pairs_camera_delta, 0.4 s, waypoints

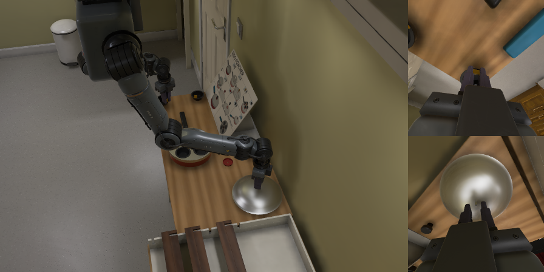R 227 198 1727, 1 71 70, -31 67 -67, 24. L -197 -191 2166, 1 72 70, -75 47 -47, 15. Base. Camera 1428, -1 -72 -70

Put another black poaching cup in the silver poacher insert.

R: position x=+0 y=+0 z=+0 | L: position x=+28 y=+33 z=-71 rotation rx=+0.0 ry=-2.3 rz=-2.2 grip=-4 | base forward=+0 left=+0 turn_left=+0.0
